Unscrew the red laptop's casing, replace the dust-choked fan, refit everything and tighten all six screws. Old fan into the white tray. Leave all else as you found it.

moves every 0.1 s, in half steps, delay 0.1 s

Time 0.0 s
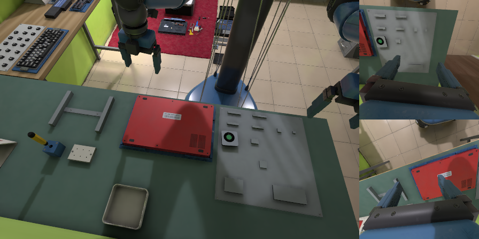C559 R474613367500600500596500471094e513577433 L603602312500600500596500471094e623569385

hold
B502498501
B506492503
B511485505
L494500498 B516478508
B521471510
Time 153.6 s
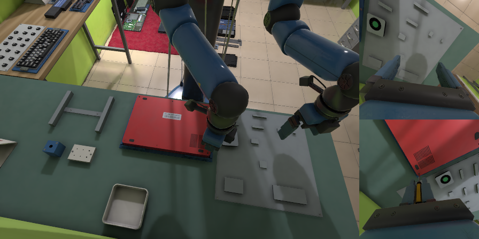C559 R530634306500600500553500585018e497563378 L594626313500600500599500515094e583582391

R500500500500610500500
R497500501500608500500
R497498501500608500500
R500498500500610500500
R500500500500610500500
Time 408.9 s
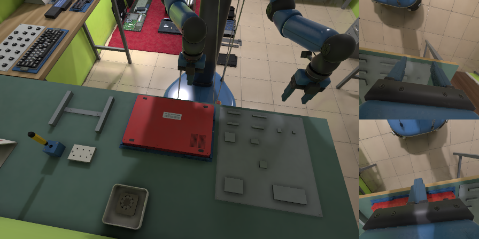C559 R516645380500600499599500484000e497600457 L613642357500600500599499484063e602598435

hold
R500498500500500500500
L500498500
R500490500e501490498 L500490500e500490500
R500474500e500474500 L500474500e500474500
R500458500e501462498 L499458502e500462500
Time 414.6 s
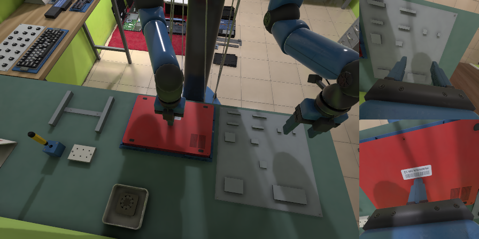C559 R497651336500600500599500485000e478584413 L595626314500600500599500485063e583583391

hold
hold
R500486500
R496470499500502500540
R475468492500508500540
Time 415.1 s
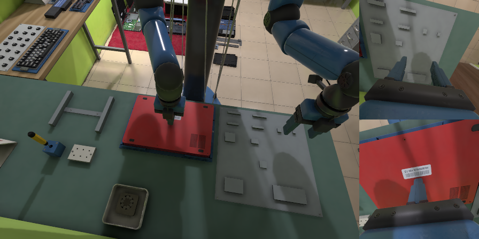C559 R497648335500600500599500484000e478584413 L595626313500600500599499485063e583583391

R450476486500518500540
R426474481500526500540
R410468477500530500540
R405466475500534500527
R405466475500534500500
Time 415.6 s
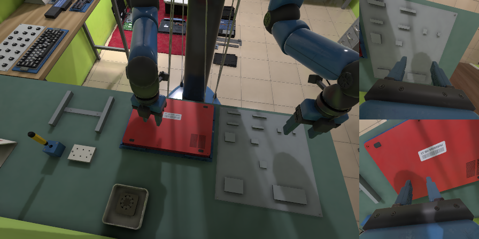C559 R477639330501600499592499460050e474583410 L595626313500600500599500485063e583583391

R404466477502534501500
R405466475501534503500
R405466475501534503500
R404466477499534502500
R404466477500534500500
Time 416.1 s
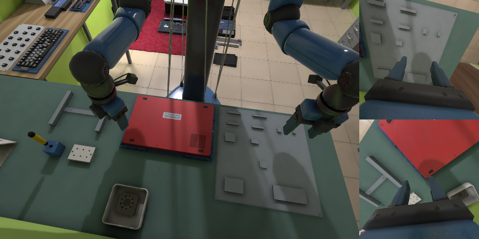C559 R453631324500600500576500435050e468581403 L595626313500600500599500485063e583583391

R405466475500534500500
R405464475499534502500
R405466475501532503500
R405468475502532501500
R402470476500534500500
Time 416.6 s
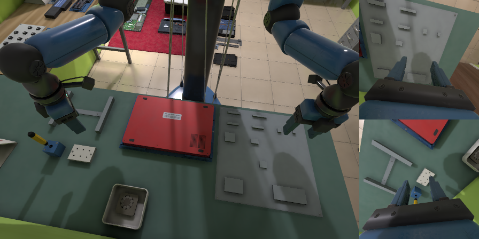C559 R423621316501600501549500413050e455573388 L595626313500600500599500485063e583583391

R400478475499534502500
R402486476499534502500
R418492480499528502500
R438498484499520502500
R467500491500512500500
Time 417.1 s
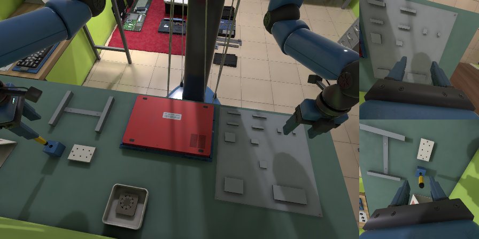C559 R401618310500600500525500403050e443563379 L595626313500600500599499485063e583583391

R491498496
hold
R502498501
hold
hold
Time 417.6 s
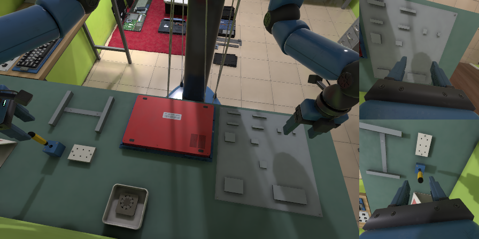C559 R398617309500600500521500402050e440560377 L595626313500600500599500485063e583583391

hold
hold
R499534497
R500568496499500502486
R499584497
R499584497
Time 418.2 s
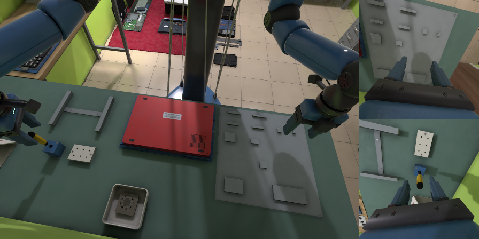C559 R398627309500600500521500402050e440559377 L595626313500600500599500485063e583583391

R500568500
R500544500
R500522500
R500504500
hold
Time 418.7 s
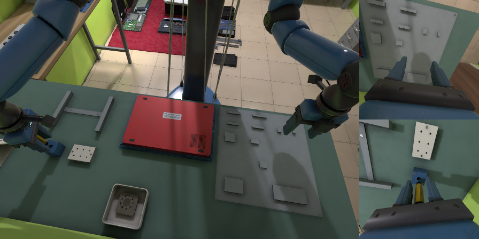C559 R398641309500600500521500402036e437554373 L595626313500600500599499485063e583583391

R501500503500500500464
hold
R500500500
hold
hold
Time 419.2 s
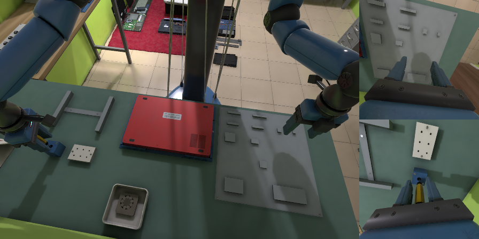C559 R398641309500600500521500402031e438555373 L595626313500600500599499485063e583583391

hold
hold
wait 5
R498500499
hold
hold
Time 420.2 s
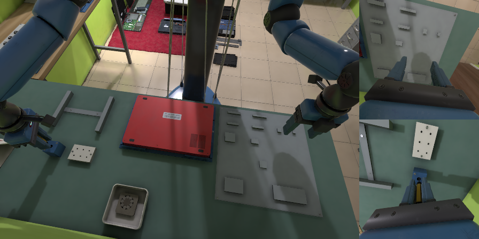C559 R398641309500600500521500402018e437554372 L595626313500600500599500485063e583583391

R498470499
R500440500
R500434500
R500442500
R500466500
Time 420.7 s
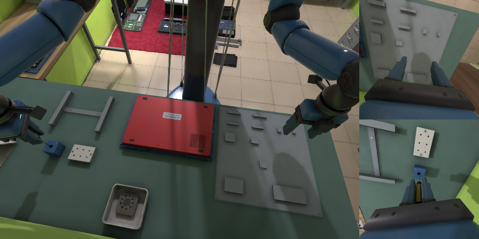C559 R398628309499600500521500402018e440559376 L595626313500600500599499485063e583583391

R502490501501500498500
R500498500
hold
R503500499500496500500
R522500494500480500500
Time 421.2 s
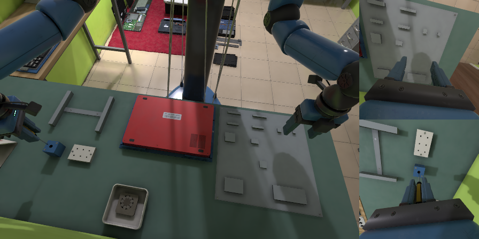C559 R398627308500600500522500403018e440559376 L595626313500600500599499485063e583583391

R544500487499462502500
R559512483499448502500
R562524480500442500500
R552528482501448498500
R536526486498460499500
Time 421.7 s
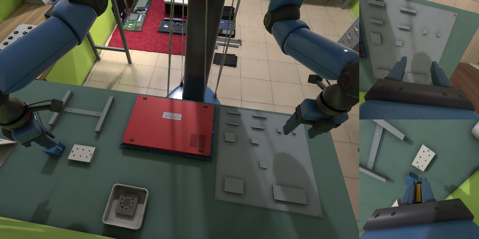C559 R411630304500600500560500420018e445561376 L595626313500600500599500485063e583583391

R517516494498480499500
R504506500500494500500
hold
hold
hold
R503510503
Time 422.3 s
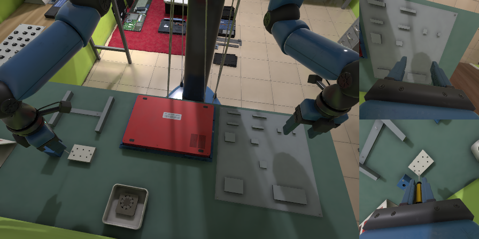C559 R414633303500600500570500429018e447561375 L595626313500600500599499485063e583583391

R507520505
R505518504
R499510502
R499506502
R500504500
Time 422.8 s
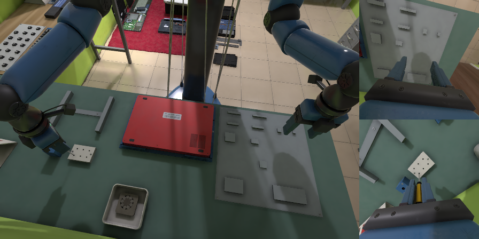C559 R415637304500600500570500429018e448562375 L595626313500600500599499485063e583583391

R500504500
R500504500
hold
hold
R500498500
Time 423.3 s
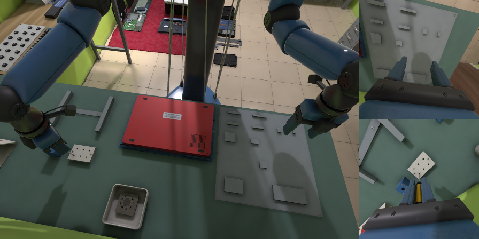C559 R415638304500600500570500429018e448561375 L595626313500600500599500485063e583583391

R500494500
R500488500
R500484500
R498480499
R497480497
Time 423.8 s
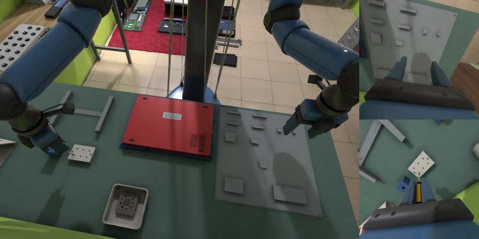C559 R415635304500600500570500429018e448562375 L595626313500600500599499485063e583583391

R497488497
hold
hold
hold
R506484507500476500500
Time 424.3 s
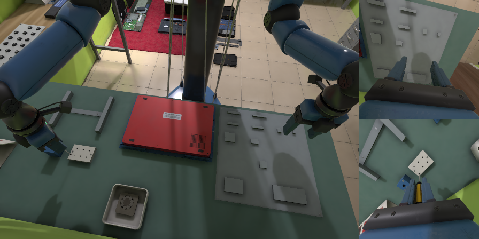C559 R415633303500600500570500429018e448561375 L595626313500600500599499485063e583583391

R511470515500450500500
R521472528500436500500
R530484538500428500500
R536494545501424498500
R539498548501424498500
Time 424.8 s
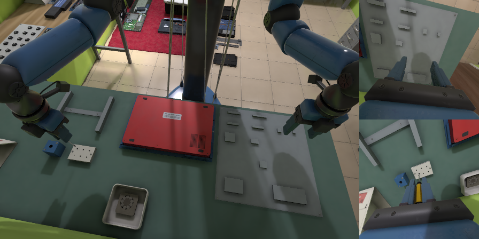C559 R420628310500600499597500474018e452568382 L595626313500600500599499485063e583583391

R539500548502426501500
R539500548502424501500
R539500548500424500500
R540500551500426500500
R540500551500426500500
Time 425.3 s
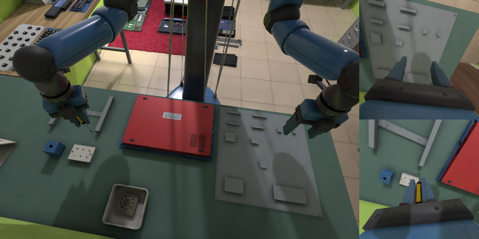C559 R432628325500600499586501551018e461579399 L595626313500600500599499485063e583583391

R539500548501424498500
R539500548503424499500
R539500548502424501500
R539502548500424500500
R539500548500424500500
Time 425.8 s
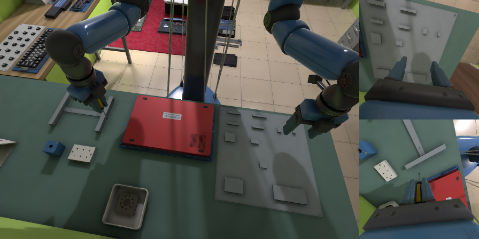C559 R443628338500600500530500595018e467584413 L595626313500600500599499485063e583583391

R539500548500426500500
R538500550501426498500
R538500550501424498500
R539500548500424500500
R539502548500424500500
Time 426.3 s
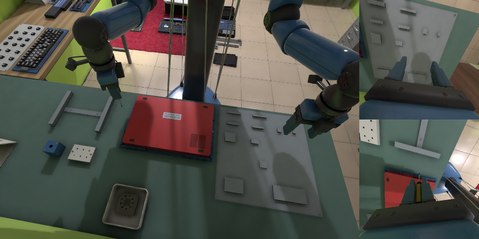C559 R452628350500600500466500594018e472585425 L595626313500600500599499485063e583583391

R539502548500424500500
R539504548500426500500
R538508545501428498500
R532508539501438498500
R522506530500452500500
